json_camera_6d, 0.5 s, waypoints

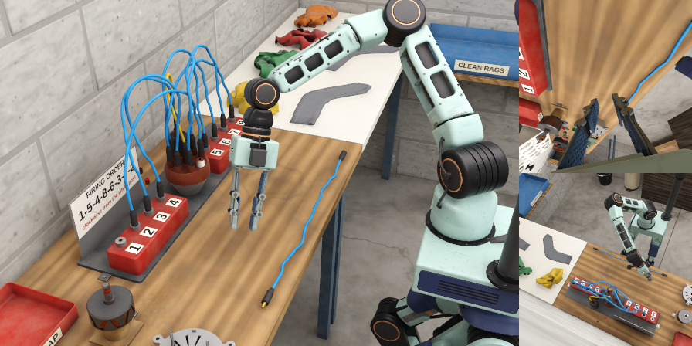R -34 103 1286, -14 98 14, 95 9 28, 32. Base. Camera 924, -2 -83 -56
{"arm": {"position": [-0.034, 0.103, 1.286], "rotation": [-0.265, -0.175, 0.948, 0.954, 0.093, 0.284], "gripper": 0.032}, "base": [0.000, 0.000, 0.000]}

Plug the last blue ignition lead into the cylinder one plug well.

{"arm": {"position": [0.009, 0.196, 1.224], "rotation": [0.131, 0.249, 0.960, 0.981, 0.107, -0.161], "gripper": 0.032}, "base": [0.000, 0.000, 0.000]}
